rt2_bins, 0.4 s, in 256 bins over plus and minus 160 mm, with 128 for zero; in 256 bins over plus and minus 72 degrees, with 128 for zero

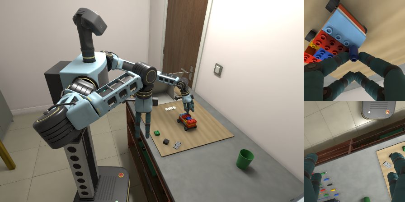R 349 -321 1253, 0 0 -100, 0 100 0, 112, tips 19 -66 131, 19 66 131, -19 66 131, -19 -66 131. L 681 169 987, 37 -14 -92, 36 93 1, 11, tips 19 12 131, 19 -15 130, -19 -6 130, -19 6 130. Base. Camera 366 -860 1702, 2 85 -53, 100 0 4

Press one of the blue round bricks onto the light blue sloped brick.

0 128 128 128 128 128 128 0 128 128 128 128 128 128 128 128 128 128 128 128 128 128 127 128 128 128 255 128 128 128 128 128 128 128 128 128 128 128 128 128 128 128
